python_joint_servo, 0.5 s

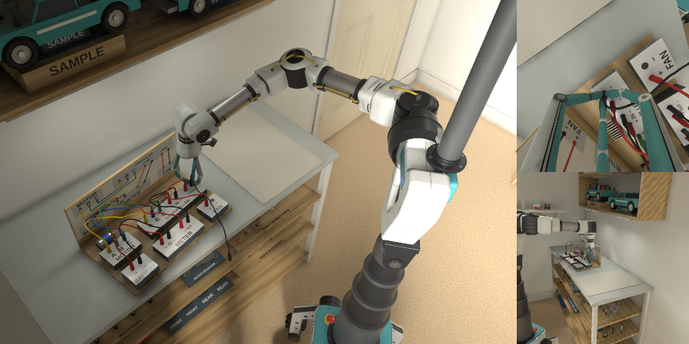R joints 85 35 -104 80 88 -72 -39, 663 -225 864, 1 0 -100, 9 100 0, 4, tips 0 -6 198, 10 6 199, -7 4 198. Torso joints 420. Base. Camera 284 821 2107, 9 -67 -73, -98 -19 4
arm.servo_j([1.479, 0.611, -1.820, 1.396, 1.533, -1.248, -0.675])
arm.gripper.move(0.004)
arm.move_thumb(0.000, -0.006, 0.198)
arm.move_index(0.010, 0.006, 0.199)
arm.move_middle(-0.007, 0.004, 0.198)
torso.move(0.420)
base.move(0.000, 0.000, 0.000)

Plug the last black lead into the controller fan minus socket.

arm.servo_j([1.496, 0.636, -1.812, 1.431, 1.533, -1.265, -0.658])
arm.gripper.move(0.008)
arm.move_thumb(0.000, -0.008, 0.198)
arm.move_index(0.011, 0.006, 0.199)
arm.move_middle(-0.009, 0.005, 0.198)
